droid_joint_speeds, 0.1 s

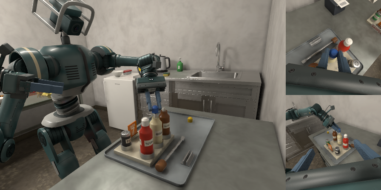R joints 11 31 41 134 -78 97 -24, 350 -266 290, 54 79 -29, 84 -54 7, 110. L joints 84 25 -83 95 -110 56 24, 552 -37 178, 43 -52 -74, -76 -65 0, 24. Torso joints 416. Base. Camera 832 -538 390, -53 80 -27, 84 54 -6

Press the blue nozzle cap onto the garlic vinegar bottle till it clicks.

[0.00, 0.00, 0.00, 0.00, 0.00, 0.00, 0.00, 0.00, -0.07, 0.03, -0.03, 0.02, -0.07, -0.06, 0.00, 0.88, 0.000, 0.000, 0.000, 0.00]
